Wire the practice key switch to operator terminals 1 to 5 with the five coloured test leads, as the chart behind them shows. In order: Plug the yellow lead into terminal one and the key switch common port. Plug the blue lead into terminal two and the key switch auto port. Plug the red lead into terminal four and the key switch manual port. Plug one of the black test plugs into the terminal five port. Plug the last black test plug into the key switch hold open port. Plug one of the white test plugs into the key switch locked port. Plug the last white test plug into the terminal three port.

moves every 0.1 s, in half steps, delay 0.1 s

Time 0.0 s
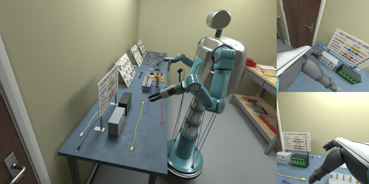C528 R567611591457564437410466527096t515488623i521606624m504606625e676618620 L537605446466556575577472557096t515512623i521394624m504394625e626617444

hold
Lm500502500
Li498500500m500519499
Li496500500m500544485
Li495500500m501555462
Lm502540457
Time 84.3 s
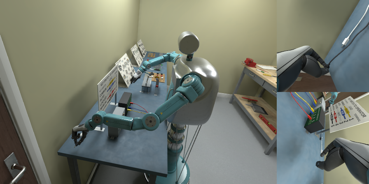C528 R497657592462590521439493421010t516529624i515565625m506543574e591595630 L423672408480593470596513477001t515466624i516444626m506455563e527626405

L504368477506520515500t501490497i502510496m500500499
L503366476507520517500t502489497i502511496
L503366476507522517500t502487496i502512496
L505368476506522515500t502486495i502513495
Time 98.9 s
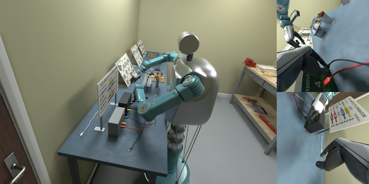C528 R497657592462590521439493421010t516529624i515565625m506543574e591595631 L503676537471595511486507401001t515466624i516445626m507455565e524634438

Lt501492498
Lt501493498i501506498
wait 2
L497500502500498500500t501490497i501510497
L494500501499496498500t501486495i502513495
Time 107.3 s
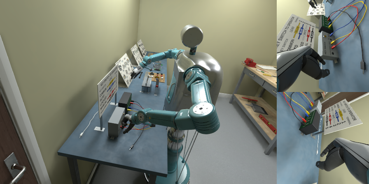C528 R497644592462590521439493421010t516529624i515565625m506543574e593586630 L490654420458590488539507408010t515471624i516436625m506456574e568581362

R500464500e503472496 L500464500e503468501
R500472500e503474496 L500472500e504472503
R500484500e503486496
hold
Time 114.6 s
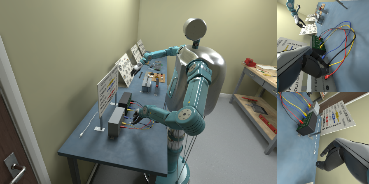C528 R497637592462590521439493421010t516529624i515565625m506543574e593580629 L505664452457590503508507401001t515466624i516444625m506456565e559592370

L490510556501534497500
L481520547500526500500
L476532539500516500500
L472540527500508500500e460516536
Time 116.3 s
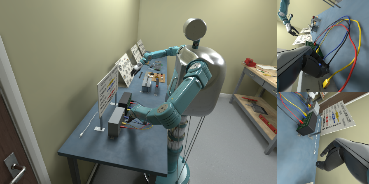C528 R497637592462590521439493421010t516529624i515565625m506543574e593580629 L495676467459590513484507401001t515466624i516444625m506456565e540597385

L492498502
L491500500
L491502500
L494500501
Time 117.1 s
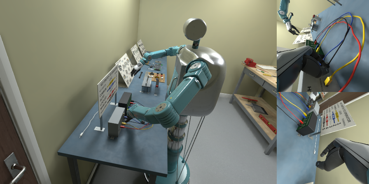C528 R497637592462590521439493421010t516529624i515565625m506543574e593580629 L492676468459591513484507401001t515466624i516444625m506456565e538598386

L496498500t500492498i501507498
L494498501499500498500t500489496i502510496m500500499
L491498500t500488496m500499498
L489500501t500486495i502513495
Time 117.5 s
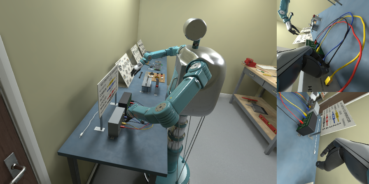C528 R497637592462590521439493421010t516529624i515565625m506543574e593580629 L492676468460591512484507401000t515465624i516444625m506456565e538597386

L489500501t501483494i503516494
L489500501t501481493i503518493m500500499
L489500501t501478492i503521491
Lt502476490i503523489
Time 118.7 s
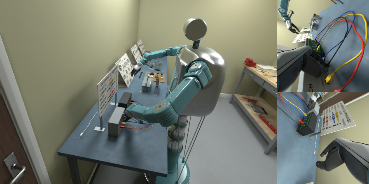C528 R498637592462590521439493421010t516529624i515565625m506543574e593580629 L490676468461591512485506401000t515463623i517444625m506455563e537598387

L481502499501498502500
L481500499
L483500498
L485498497
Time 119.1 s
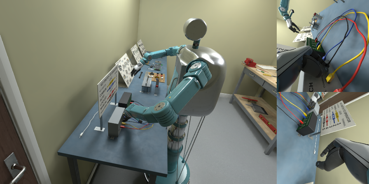C528 R497637592462590521439493421010t516529624i515565625m506543574e593580629 L488676468461591512486507401000t515463623i517444625m506455563e537598388

L483496498
L484496500
L482498501
L480498502
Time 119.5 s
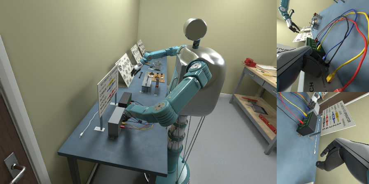C528 R498637592462590521439493421010t516529624i515565625m506543574e593580629 L488676468462592512486507401000t516463623i517444625m506455563e536598388

L480500502
hold
L481500499
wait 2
R491502500497504499500 L486500499t503474488i505527485
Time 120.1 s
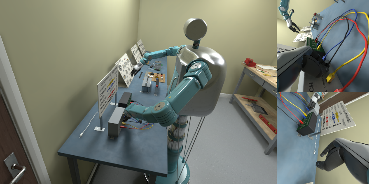C528 R498637592462590521439493421010t516529624i515565625m506543574e593580629 L488676469462592512486507401000t516463623i517445625m506455563e536598388

R486502499496508497500 L490500499t501491497i502510496
R478502498494512497500 L494500501t500501500i500499500
R475502496491514496500 L498500501t500501500
R472502495489516497500 Lt500501500i499499500
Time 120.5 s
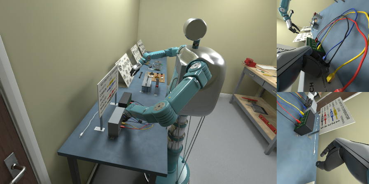C528 R495637592465591520434491425010t516529624i515565625m506543574e592582628 L488676469461591512486507401001t517465623i517443625m506455563e536598388

R472502495488520495500 Lt499502500i499499500
R470502496488522495500 L503494501t499504500i499495500m500500502
R468502495488522495500 L504486500t499505501i499494500m500499504
R469504494488520495500 L510476497t499503501m500500505
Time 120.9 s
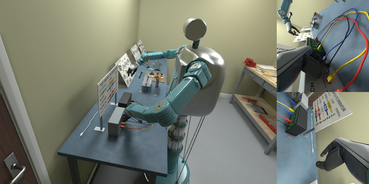C528 R489638591471594517424488436010t516529624i515565625m506543574e587588626 L488675469460591512486507401006t516468623i516439625m506455564e537598388

R470504496488520495500 L514468497m500502507
R470502496488520495500 L522460495
R469502494486522496500 L527456492m500501504
R469502494489522497500 L535454490500494500500m500500502
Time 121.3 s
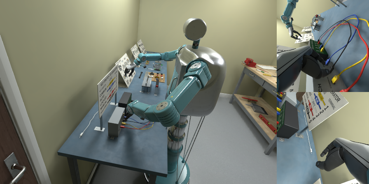C528 R483639590477597512415486449010t516529624i515565625m506543574e582593623 L492668468460591512486507401009t515471624i516435625m506457571e538595384

R469502494489522497500 L540454485500486500500m500500502
R470502496488520495500 L530450463500478500500m500500502
R470502496486520496500 L515448437500472500500
R470504496488522495500 L494456419500472500500
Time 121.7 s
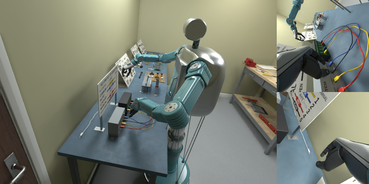C528 R477639589481598506408485464010t516529624i515565625m506543574e576598619 L498657462459591507498506400009t515471624i516435625m506457574e545591377

R470504496488522495500 L476468411501474502500
R468502495488520495500 L466474407501476502500
R468504495488520495500 L464476406500476500500
R469502494488522495500 L464476406500476500500
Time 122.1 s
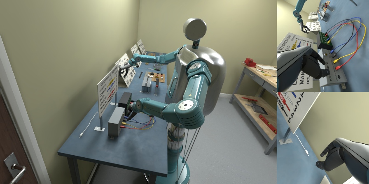C528 R470640587485599500403486480010t516529624i515565625m506543574e570601615 L494651443458591499516507402009t515471624i516435625m506457574e556581368

R470504496488522495500 L464474406498476501500
R470502496489520497500 L465474405498476501500
R471502498489520497500 L465474405498476501500
R473502497489520497500 L465476405501476502500
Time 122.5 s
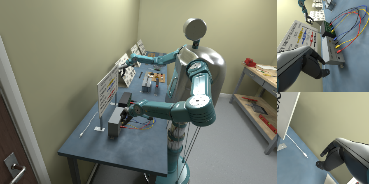C528 R464641586488599493401488496010t516529624i515565625m506543574e564603610 L486645423458590492533506406009t515471624i516435625m506457574e563574364

R475502496489518497500 L465476408501476502500
R477504496491516496500 L468476413498476501500
R480502497492514498500 L470478421498478501500
R485502497495510498500 L476482431498482501500
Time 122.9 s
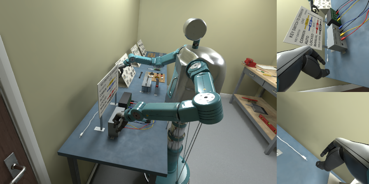C528 R459641585490599487401491509010t516529624i515565625m506543574e559604606 L479640404460590485548507413009t515471624i516435625m506457574e568569362

R488502500495508498500 L481484444500486500500
R490502499496508497500 L486488458500490500500
R491500500497506499500 L487492468500492500500
R495500498 L493496483
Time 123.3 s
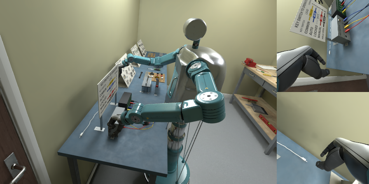C528 R457641585491598484401493516010t516529624i515565625m506543574e556605604 L476637393461590481556507418009t515471624i516435625m506457574e569568362

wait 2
L500500500
hold
R500504500 L500504500
R500518500499502498500e499524494 L500518500e500516500
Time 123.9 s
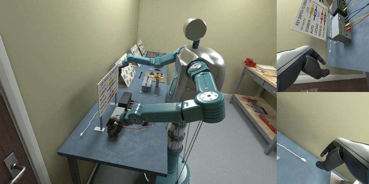C528 R456641585490598484402493516010t516529624i515565625m506543574e556605603 L475637392461590480557507418009t515471624i516435625m506457574e569568362

R500536500e497548490 L500536500e500532500
R500552500e499564489 L498550501e497544499
R498556501e501564490 L497556499e496546500
R500554500e500562491 L500554500e496544500
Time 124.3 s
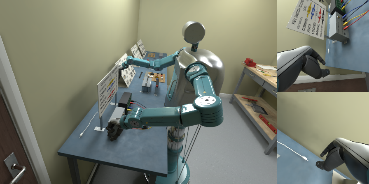C528 R456648585491598484402494517010t516529624i515565625m506543574e556613602 L475644392461590480557507418009t515471624i516435625m506457574e569573362

R500546500e499556494 L500546500e497540499
R500542500e500554496 L500540500e499536498
R500536500e498552497 L500536500e500534500
R500524500e496550497 L500526500e502526499
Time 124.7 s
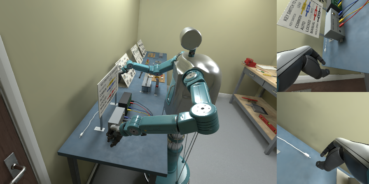C528 R456658585491598484402494517010t516529624i515565625m506543574e556625600 L475654392461590480557507418009t515471624i516435625m506457574e568582362

Re498530497 Le502510499
R500500500 L503502501
hold
hold
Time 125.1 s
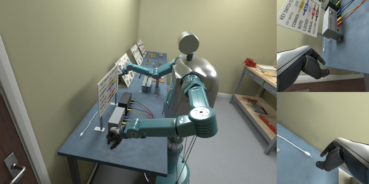C528 R456661585491598484402493517010t516529624i515565625m506543574e555631599 L475657392461590480557507418009t515471624i516435625m506457574e568585361

hold
R484504493
R468506483
R450510475501498502500
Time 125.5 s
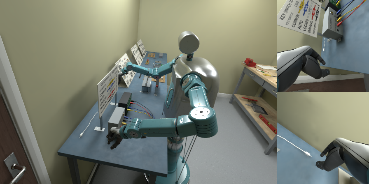C528 R455661584491598484402494517010t516529624i515565625m506543574e554631599 L475657392461590480557507418009t515471624i516435625m506457574e568585361

R440518469
R443532472
R456544479
R473550488
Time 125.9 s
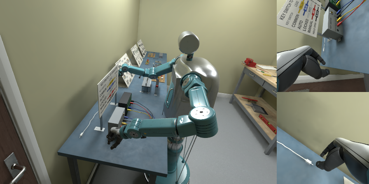C528 R444665579491598484402493516010t516529624i515565625m506543574e544629590 L475657392461590480557507418009t515471624i516435625m506457574e568585361

R487546493
R495538498
R500528500
R501516502
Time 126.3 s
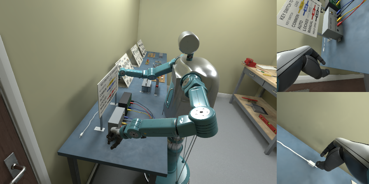C528 R440674577491598484402493516010t516529624i515565625m506543574e541629585 L475657392461590480557507418009t515471624i516435625m506457574e568585361

hold
hold
hold
R500514491
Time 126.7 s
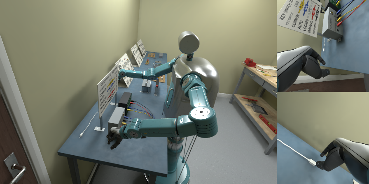C528 R441676577490598484402493516010t516529624i515565625m506543574e541629585 L475657392461590480557507418009t515471624i516435625m506457574e568585361

R498530485
R497540483
R498538485
R499532489
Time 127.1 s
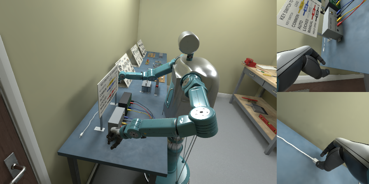C528 R440682575490598484402493516010t516529624i515565625m506543574e541630582 L475657392461590480557507418009t515471624i516435625m506457574e568585361

R499524494
R499512498
hold
Rt500501500
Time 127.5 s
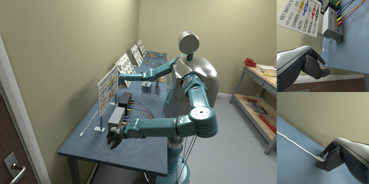C528 R440686573490598484402493516010t515529624i515565625m506543574e540630580 L475657392461590480557507418009t515471624i516435625m506457574e568585361

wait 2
R500502500t500504500i501496500
Rt500504500
Rt499504500i500495500
Rt500504500i500496500
Rt499504500i500495500
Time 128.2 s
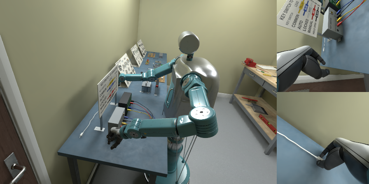C528 R440686573490598484402493516004t515533624i516560625m506543574e540631580 L475657392461590480557507418009t515471624i516435625m506457574e568585361

Rt500504500i501495500
Rt500501500i500499500
Rt501506498i501495498m500500499
Rt501510496i502490496m500500497
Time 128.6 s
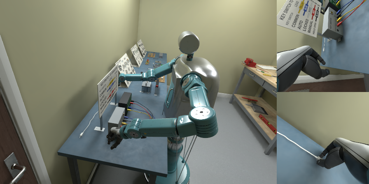C528 R440686573490598484402493516001t515535625i516558626m506543574e540631580 L475657392461590480557507418009t515471624i516435625m506457574e568585361

Rt501513495i502487495
Rt501512496m500500497
Rt501512496m500500497
Rm500500497
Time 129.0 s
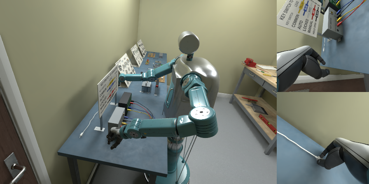C528 R440687573490598484402493516000t515536624i516557625m506544570e540631580 L475657392461590480557507418009t515471624i516435625m506457574e568585361

Rm500500497
hold
R501500502m500500497
R510498515500498500500
R522494531500494500500m500500497
R532494546500492500500
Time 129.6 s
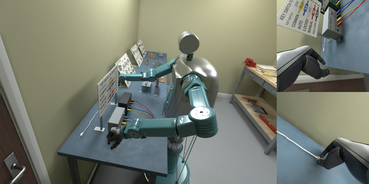C528 R441686574490598484401493516000t515536624i516557625m506544566e541631581 L475657392461590480557507418009t515471624i516435625m506457574e568585361

R535496551500490500500m500501497
R533500548500490500500
R530502543500490500500
R526502534
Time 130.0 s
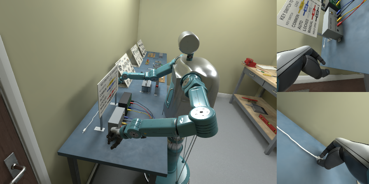C528 R448686584491598484401493509000t515536624i516557625m506545563e548633589 L475657392461590480557507418009t515471624i516435625m506457574e568585361

R518502524499496498500
R509502511
hold
hold
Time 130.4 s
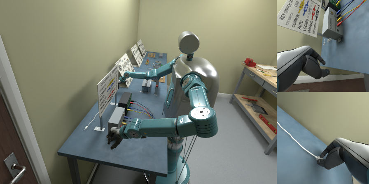C528 R452686589492598483400493506000t515536624i516557625m506545563e551633593 L475657392461590480557507418009t515471624i516435625m506457574e568585361

Rt501506498i501494498
Rt501500500i500499500
Rt500499500i500501500
R500500500t500499500i500502500
